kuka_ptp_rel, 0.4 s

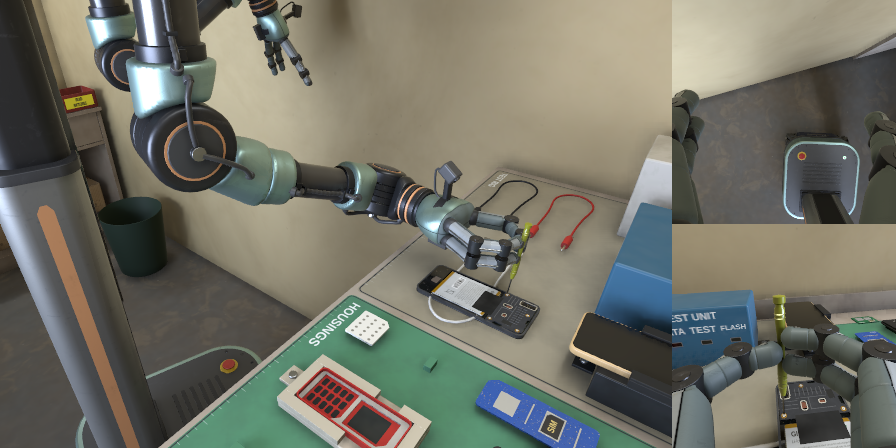R joints -10 2 80 88 79 20, 376 -480 82, 20 -98 -1, -98 -20 1, 0, tips 0 -10 130, 12 6 131, -12 6 131. L joints -4 2 129 1 -103 91, 440 242 160, 37 0 -93, 0 -100 0, 126, tips 0 75 145, 12 -74 147, -12 -74 147. Torso joints 794. Base. Camera -75 -741 398, 47 72 -51, 84 -55 0

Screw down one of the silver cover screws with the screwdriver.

R: PTP_REL {A1 -17.31, A2 10.07, A3 11.69, A4 -7.46, A5 -25.11, A6 12.02}
L: PTP_REL {A1 0.00, A2 -0.27, A3 0.02, A4 -0.28, A5 -0.02, A6 -0.20}
